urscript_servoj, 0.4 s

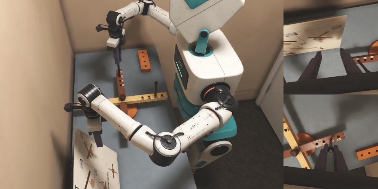R joints 90 62 -73 115 -83 105 82, 398 -284 217, 0 0 -100, -48 -88 0, 17. L joints 101 35 -87 82 -82 101 -133, 521 200 240, 0 0 -100, -2 -100 0, 56. Torso joints 325. Base. Camera 439 789 1143, -10 -66 -75, -99 16 0
servoj([1.5690, 1.0833, -1.2774, 2.0102, -1.4456, 1.8333, 1.4397]) # right
rq_move(222) # right
servoj([1.7610, 0.6191, -1.5130, 1.4339, -1.4357, 1.7575, -2.3278]) # left
rq_move(143) # left
set_torso([0.325])
set_base([0.000, 0.000, 0.0000])

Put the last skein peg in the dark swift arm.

servoj([1.5470, 1.0908, -1.2864, 2.0246, -1.4641, 1.8111, 1.4412]) # right
rq_move(240) # right
set_base([0.000, 0.000, 0.0001])
